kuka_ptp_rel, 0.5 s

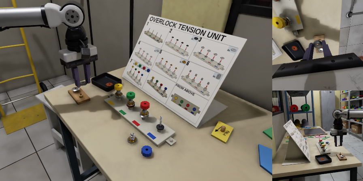R joints -77 86 89 103 93 92 -120, 693 219 87, 0 0 -100, -100 -8 0, 29. Torso joints 604. Camera 478 -342 417, 54 65 -54, 78 -62 3

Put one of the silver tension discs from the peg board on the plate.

PTP_REL {A1 12.53, A2 0.70, A3 -0.60, A4 -0.68, A5 -1.06, A6 0.16, A7 -16.61}
GRIP(24.6)
